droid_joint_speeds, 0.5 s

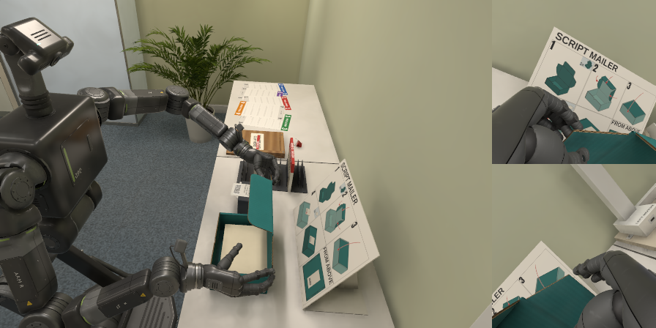R joints 13 22 -9 107 14 -30 97, 583 -203 209, 68 73 -12, 73 -68 0, 96, tips 15 -12 123, 21 102 125, 4 106 125, -12 107 121, -28 104 102. L joints 73 50 -88 87 47 -6 109, 625 140 208, 25 -89 -37, -96 -27 0, 20, tips 15 -29 124, 21 -63 126, 4 -64 125, -12 -65 122, -27 -66 109. Torso joints 326. Base. Camera 565 -723 877, -2 82 -58, 100 6 4

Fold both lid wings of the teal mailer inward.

[0.15, -0.10, -0.06, -0.18, -0.04, 0.02, -0.04, 0.00, 0.000, 0.000, 0.000, 0.000, 0.000, 0.000, 0.000, 0.000, 0.000, 0.000, 0.000, 0.000, 0.000, 0.000, 0.000, 0.00, -0.01, 0.00, -0.01, 0.00, 0.00, 0.00, 0.98, 0.001, -0.014, 0.000, 0.000, 0.019, 0.000, 0.000, 0.016, 0.000, 0.000, 0.016, 0.000, 0.000, 0.017, 0.000, 0.000, 0.000, 0.000, 0.000]
